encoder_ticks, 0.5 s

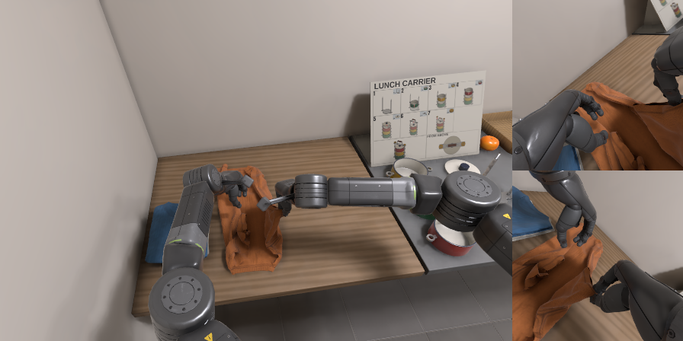R joints 96 2 -90 70 52 -77 74, 618 67 97, 4 0 -100, 100 -4 4, 0, tips 14 39 125, 22 48 125, 7 48 126, -10 43 56, -22 42 51. L joints 98 26 -100 46 117 -48 -14, 712 172 87, -6 -18 -98, -88 47 -4, 28, tips 15 -26 124, 24 -68 125, 6 -68 125, -9 -40 66, -21 -39 60. Torso joints 221. Base. Camera 137 284 764, 69 -20 -69, -32 -95 -4
3138,2076,1022,2846,2640,1170,2894,0,14,39,125,22,48,125,7,48,126,-10,43,56,-22,42,51,3166,2346,905,2573,3382,1506,1889,28,15,-26,124,24,-68,125,6,-68,125,-9,-40,66,-21,-39,60,221,0,0,2048

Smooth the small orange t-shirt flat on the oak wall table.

3135,2106,1037,2880,2644,1183,2901,0,18,64,115,20,37,120,5,37,120,-10,43,56,-22,42,51,3184,2371,877,2638,3350,1534,1957,19,15,-30,124,24,-63,125,6,-63,125,-10,-41,66,-21,-39,60,221,0,0,2048
